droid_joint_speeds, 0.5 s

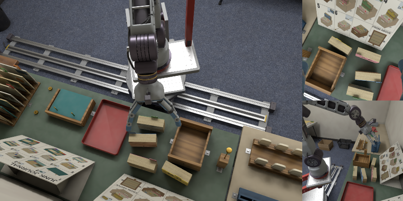R joints 7 -10 119 2 33 86, 783 -51 408, 61 -5 -79, -7 -100 1, 126, tips 18 -81 143, 18 78 144, -18 78 144, -18 -78 144. Torso joints 371. Base. Camera 1104 -29 1197, -46 -2 -89, 13 99 -9

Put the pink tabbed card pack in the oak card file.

[0.14, 0.39, -0.18, -0.38, 0.10, 0.73, 0.00, 0.000, -0.007, -0.003, 0.000, 0.021, -0.008, 0.000, 0.021, -0.008, 0.000, -0.021, -0.008, 0.000, 0.000, 0.000, 0.000]
